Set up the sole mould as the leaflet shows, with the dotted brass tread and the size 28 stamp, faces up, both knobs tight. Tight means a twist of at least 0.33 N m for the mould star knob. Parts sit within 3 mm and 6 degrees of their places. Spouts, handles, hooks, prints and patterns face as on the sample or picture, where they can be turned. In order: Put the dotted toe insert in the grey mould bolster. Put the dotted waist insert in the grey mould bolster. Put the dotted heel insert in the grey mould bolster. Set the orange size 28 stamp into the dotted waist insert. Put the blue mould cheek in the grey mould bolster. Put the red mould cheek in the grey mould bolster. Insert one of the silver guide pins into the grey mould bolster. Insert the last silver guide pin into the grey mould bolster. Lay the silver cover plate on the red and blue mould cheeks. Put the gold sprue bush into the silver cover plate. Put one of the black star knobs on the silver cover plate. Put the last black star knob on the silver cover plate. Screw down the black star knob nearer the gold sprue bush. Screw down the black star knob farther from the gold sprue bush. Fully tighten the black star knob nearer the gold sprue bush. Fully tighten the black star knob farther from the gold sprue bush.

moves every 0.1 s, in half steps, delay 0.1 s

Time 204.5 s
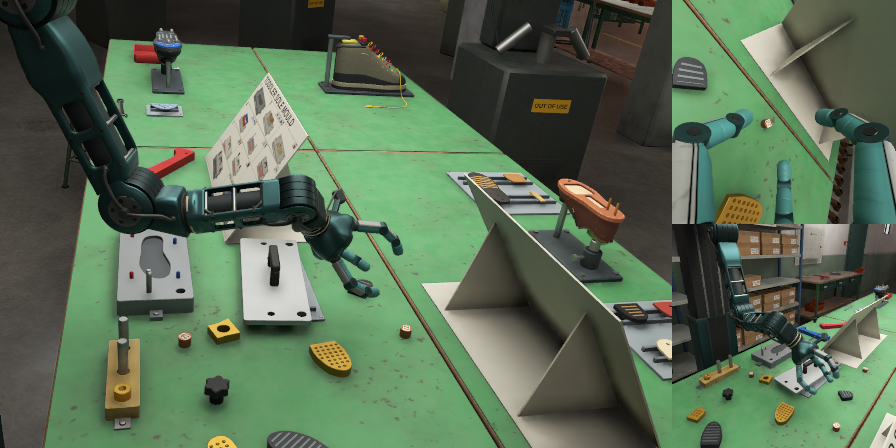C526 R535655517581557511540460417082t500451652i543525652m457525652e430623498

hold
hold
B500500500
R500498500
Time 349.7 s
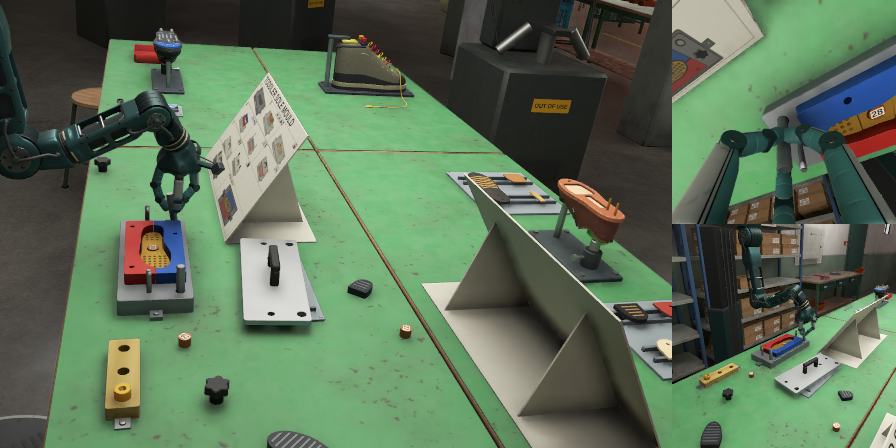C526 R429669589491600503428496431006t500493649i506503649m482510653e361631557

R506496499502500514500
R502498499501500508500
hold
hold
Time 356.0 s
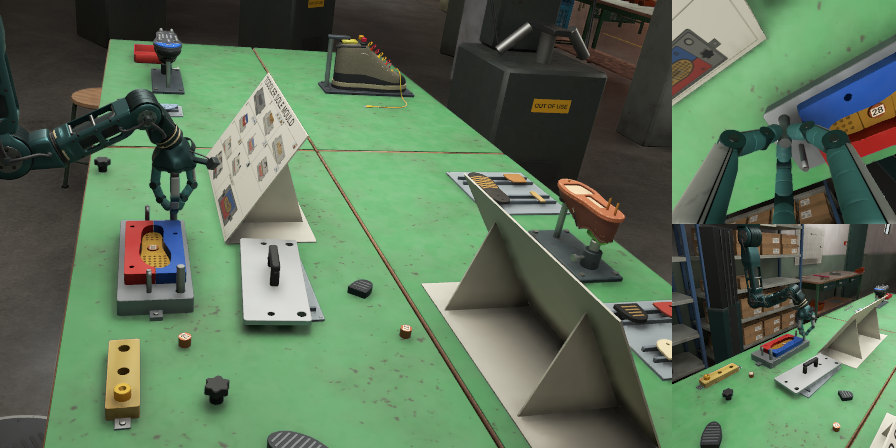C526 R428669590501600501428501431008t500489652i511506651m488507652e356632555

hold
hold
R497518499
R499514498
R499508498
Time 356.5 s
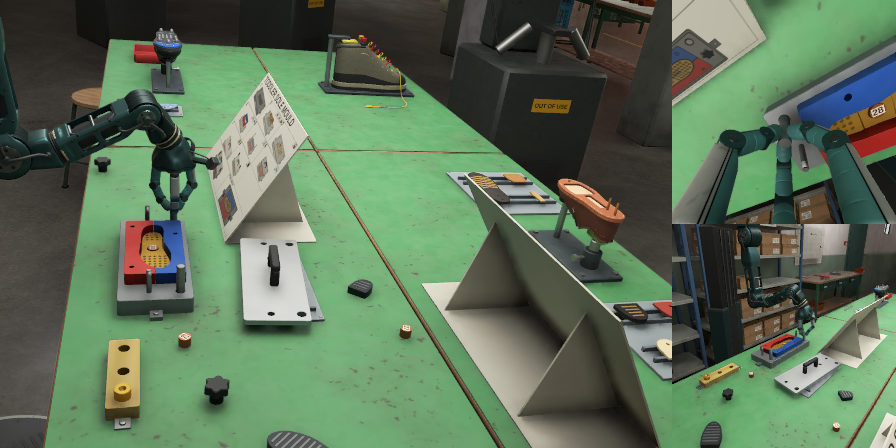C526 R428669590501600501428501431008t500489652i511506651m488507652e356632555

R499504498496500502500t500521487i474485481m528484480
Rt500507496i490494495m510494495
Rt500499500i500500501m500500501
Rt500499500i501500500m499500500
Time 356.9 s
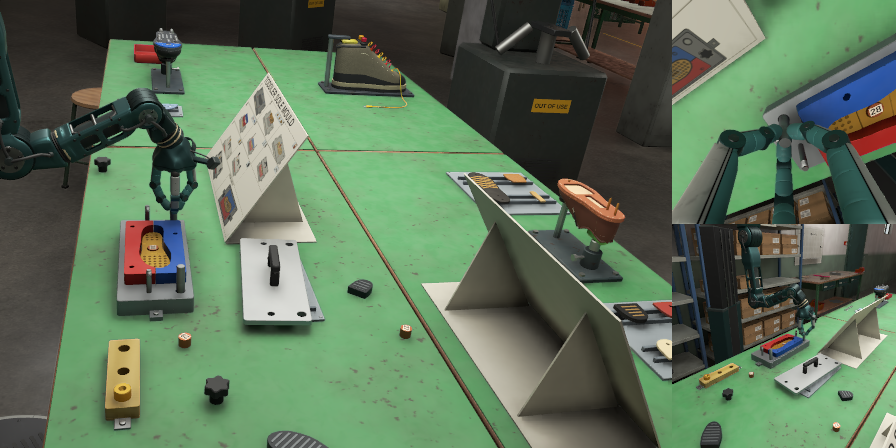C526 R428669590500600500428500431009t500489652i511507652m488507652e357632556

Rt500499500i501501500m499501500
R500504500t500499499i501501499m499501499
Rt500494499i505503499m496503499
Rt500490500i509505500m492504500
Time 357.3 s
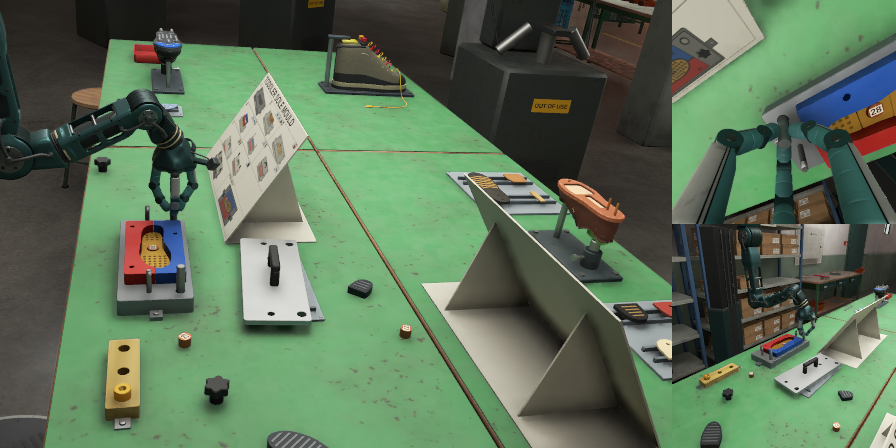C526 R428669590500600499428499431014t500486652i513508652m486508653e356632555

Ri507504501m493504500
Rt500495501i504502501m496502500
hold
hold
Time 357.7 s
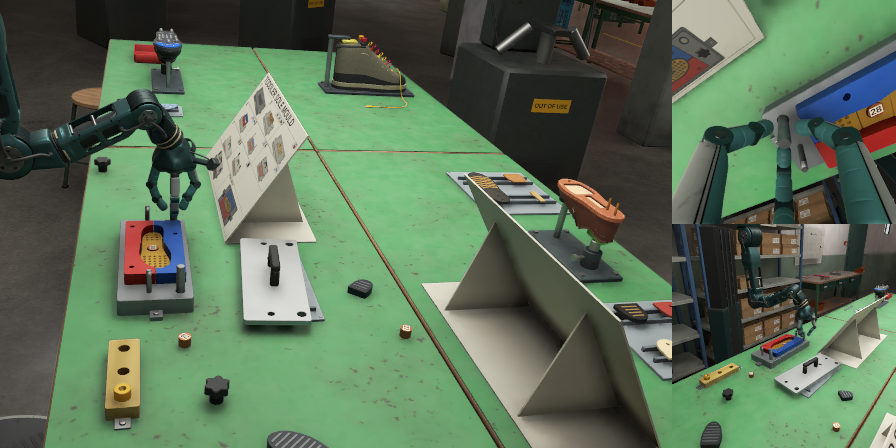C526 R428669590500600499428499431031t500476652i520512652m479512652e356632555

R500486500
R502470499502500499500t500497500i503502500m497502500
R507462497504504494500t500491500i508504500m492504500
R512462492505508487500t500491500
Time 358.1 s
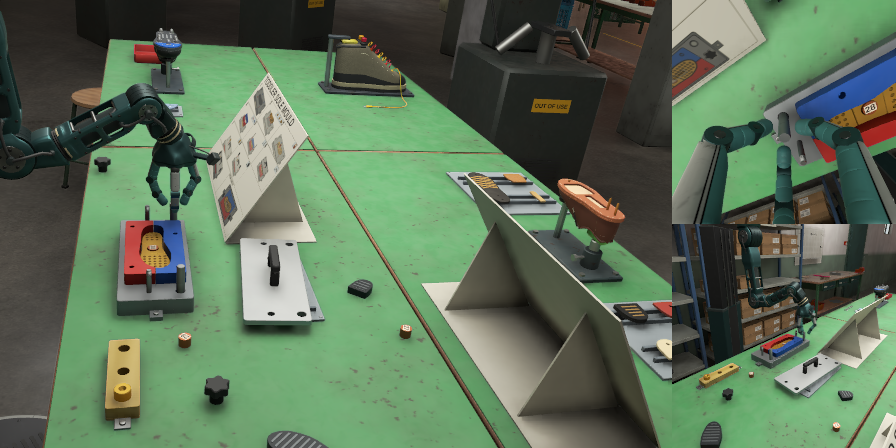C526 R428665589501600500428501431033t500475652i522512652m478513652e357632556

R520464487508512479500
R528466483512514473500i503502500
R529468481515516469500
R529470482515518469500
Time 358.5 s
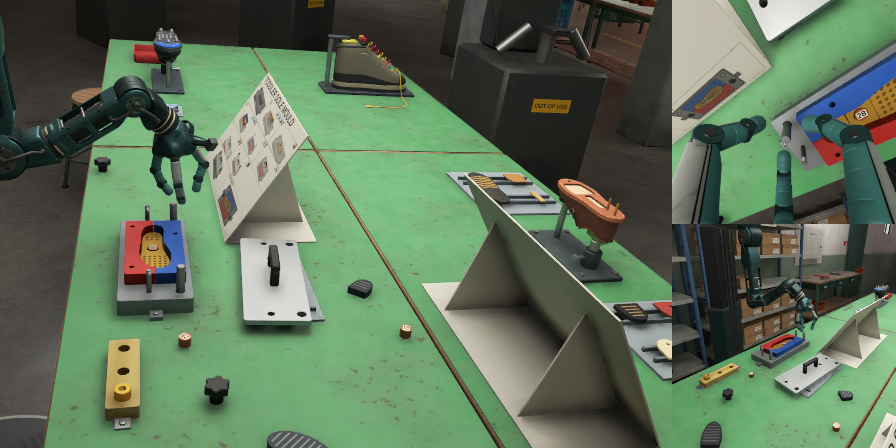C526 R433657587517598507423518439049t500467652i528516652m472516652e354632554

R529472482515518469500
R531472482513516470500
R531474482514516467500
R532474483514516467500
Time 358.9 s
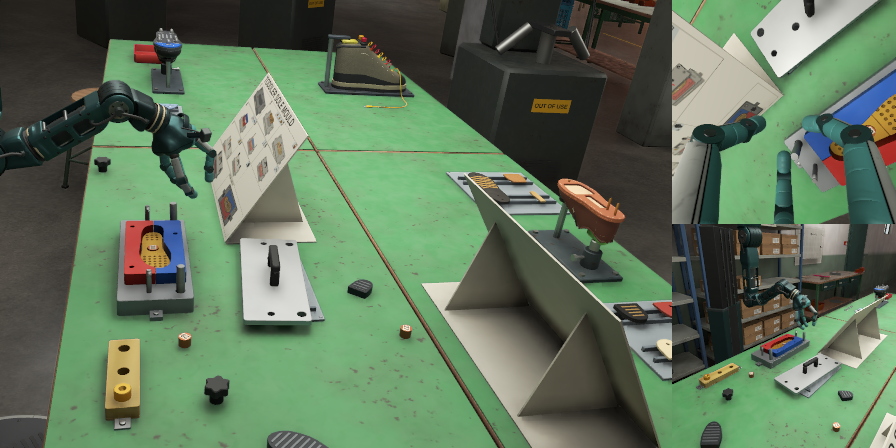C526 R441651583540591513423541452049t500467652i529517652m472516652e346632552

R529478482514516467500
R532480483515516469500
R532482483515516469500
R533484485517516468500
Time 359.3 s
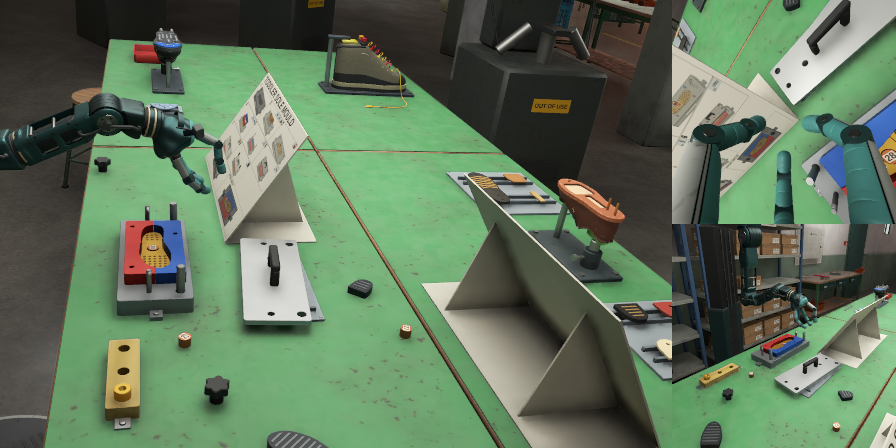C526 R448646580561577517430563467049t500467652i529517652m472516652e339631551

R535488484517516468500
R540494482514514472500
R548504470506514489500
R556512458497512508500
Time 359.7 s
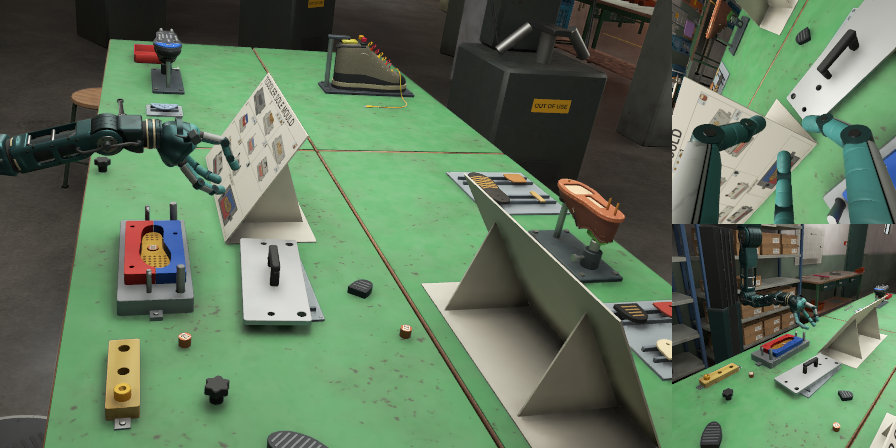C526 R457643576577561517442579481049t500467652i529517652m472516652e337631550

R550518456491508524500
R541520460488504532500
R534520463488504536500
R532520464490506537500
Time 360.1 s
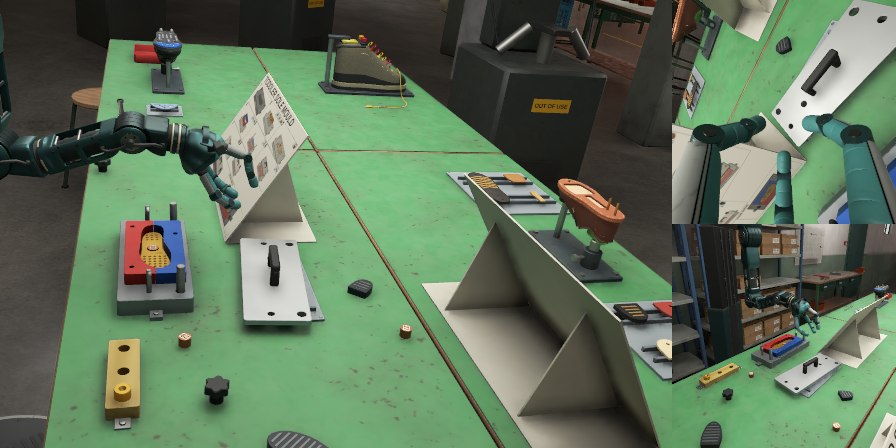C526 R466648567566575509428566480049t500467652i529517652m472516652e350632553

R535518465493506538500
R535518465495506537500
R535520465497506538500
R535522465497506538500
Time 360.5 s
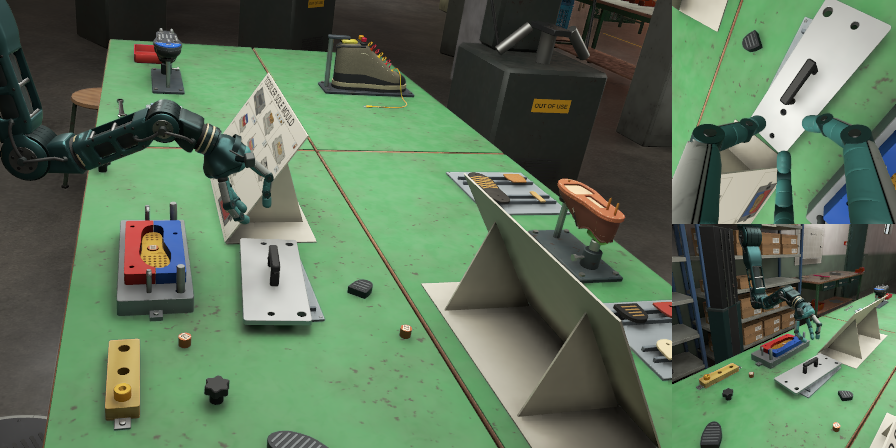C526 R473652559543590502412542481049t500467652i529517652m472516652e368630553

R535520465497506538500
R535522467499506538500
R534524467500506535500
R532526468499504533500
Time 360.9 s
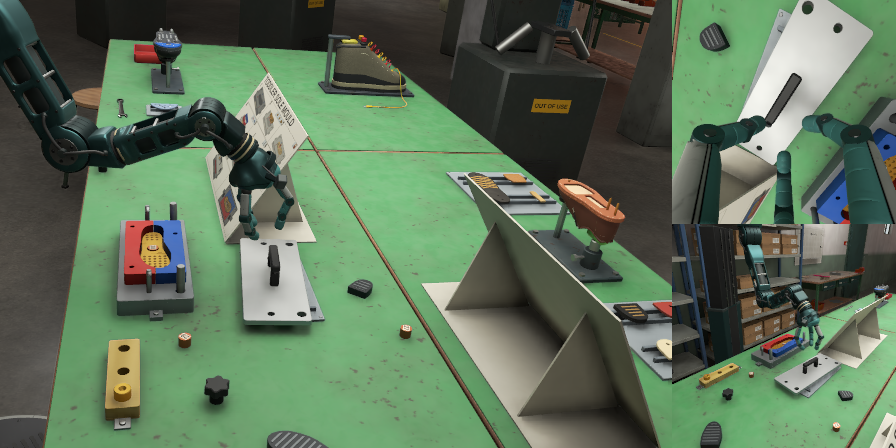C526 R480658552516599500402516485049t500467652i529517652m472516652e388623552

R522526475500502524500
R511524486499502513500
R503516497
R500504500500500500500
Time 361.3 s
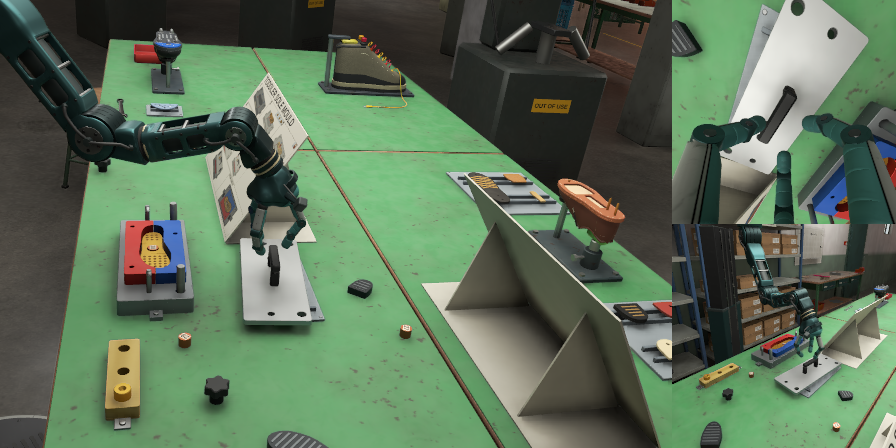C526 R484663547500600500401500487049t500467652i529517652m472516652e401615549

hold
hold
R502510499
R504522498
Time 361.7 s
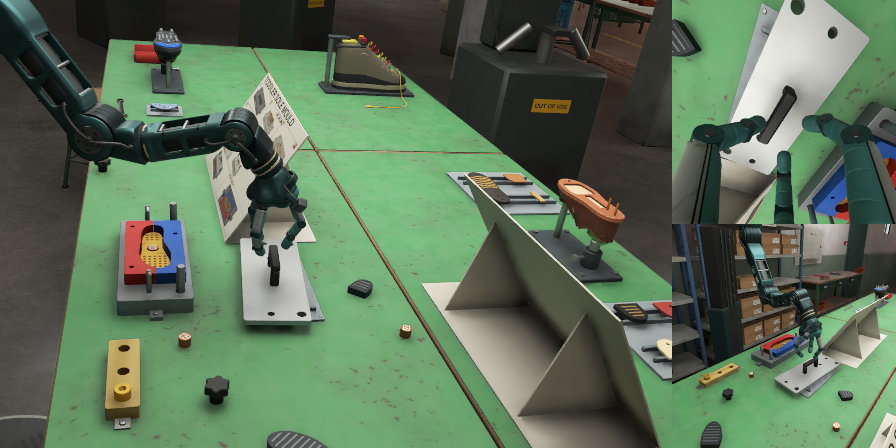C526 R483663547500600500401500486049t500467652i529517652m472516652e401615549

R504530498
R503532501
R501530502
R498526501
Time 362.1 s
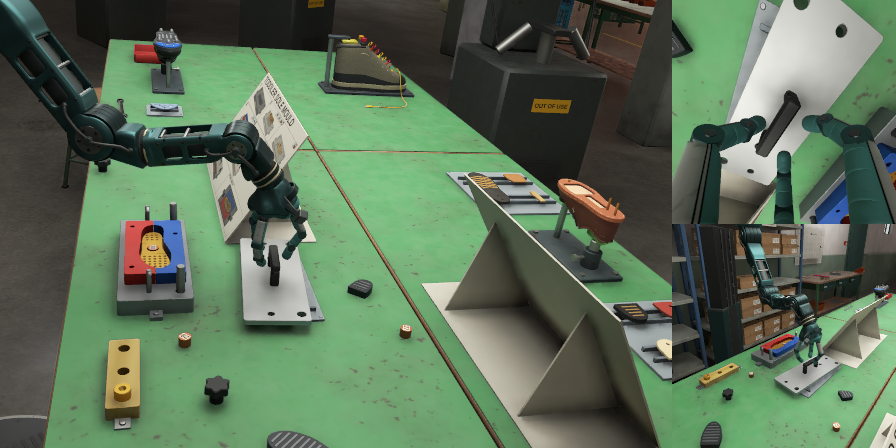C526 R484670547500600500401500486049t500467652i529517652m472516652e401615549

R498514501
hold
R500500500
Rt500503500i498499500m502499500
Rt500505500i496498500m504498500
Rt500505500
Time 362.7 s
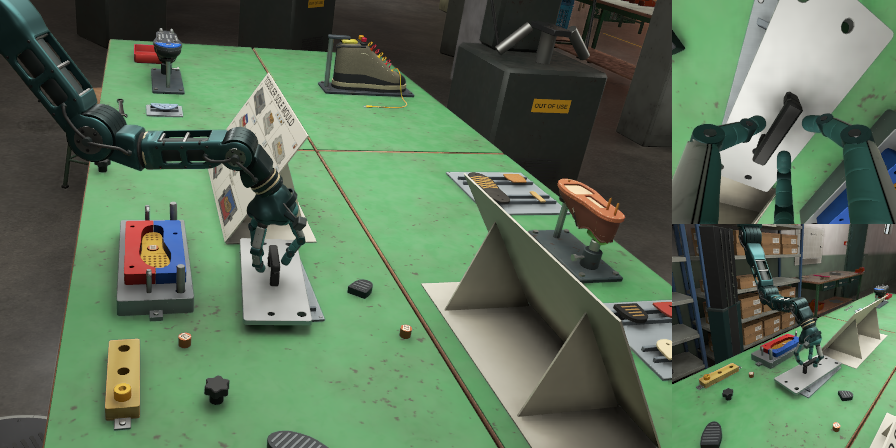C526 R484672547500600500401500486047t500468652i528516652m472516652e400616549

Rt500505500i496498500m504498500
Rt500505500i496498500m504498500
Rt500505500i496498500m504498500
Rt500499500i496498500m504498500
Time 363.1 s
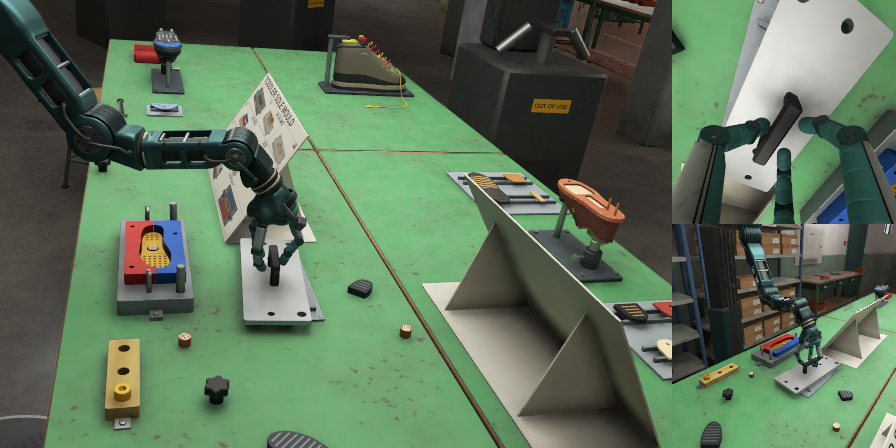C526 R484672547500600500401500486038t500473653i524514652m476514652e400616549

Ri496498500m504498500
Ri496498500m504498500
Ri496498500m504498500
Ri496497500m504498500
